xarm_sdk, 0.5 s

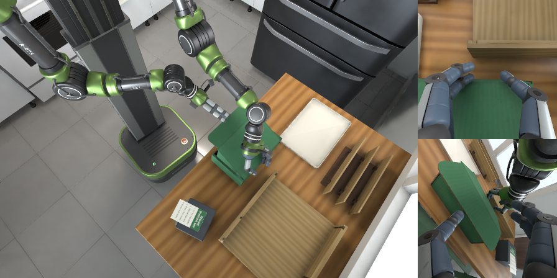R 471 165 182, 90 28 -34, 43 -34 84, 85, tips 0 -52 145, 12 50 147, -12 50 147. L 701 158 91, 53 2 -85, 4 -100 0, 45, tips 0 31 145, 12 -31 146, -12 -31 147. Base. Camera 778 -176 993, -30 26 -92, 65 76 0
right.set_servo_cartesian([470.5, 165.1, 181.8, 112.1, -25.2, 97.7])
right.set_gripper_position(570)
right.move_thumb(0.0, -51.8, 145.1)
right.move_index(11.5, 49.8, 146.9)
right.move_middle(-11.5, 49.9, 146.7)
left.set_servo_cartesian([701.5, 157.9, 90.8, -180.0, -32.1, 2.0])
left.set_gripper_position(301)
left.move_thumb(0.0, 31.0, 145.3)
left.move_index(11.5, -30.9, 146.4)
left.move_middle(-11.5, -30.7, 146.7)
base.move(0.0, 0.0, 0.0)

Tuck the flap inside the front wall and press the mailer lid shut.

right.set_servo_cartesian([477.3, 165.3, 183.6, 112.1, -25.2, 97.7])
right.set_gripper_position(571)
right.move_thumb(0.0, -51.5, 145.2)
right.move_index(11.5, 50.2, 146.9)
right.move_middle(-11.5, 50.3, 146.7)
left.set_servo_cartesian([701.5, 158.0, 90.5, -180.0, -32.0, 2.1])
left.move_thumb(0.0, 31.2, 145.3)
left.move_index(11.5, -30.5, 146.3)
left.move_middle(-11.5, -29.7, 145.8)
base.move(0.0, -0.1, 0.0)
